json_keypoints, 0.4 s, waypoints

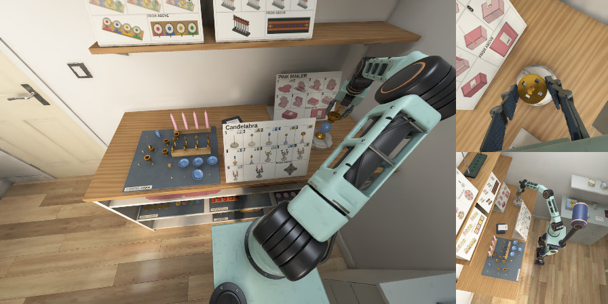R 560 -501 204, 25 -24 -94, -69 -72 0, 57. Base. Head -7 53. Camera -6 126 713, 60 -7 -80, -12 -99 0
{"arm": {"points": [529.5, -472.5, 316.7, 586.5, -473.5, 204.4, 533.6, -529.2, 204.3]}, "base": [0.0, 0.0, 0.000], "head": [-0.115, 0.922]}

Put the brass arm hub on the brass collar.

{"arm": {"points": [529.8, -471.4, 305.0, 592.0, -466.9, 192.6, 528.5, -533.6, 192.6]}, "base": [0.0, -0.2, 0.000]}
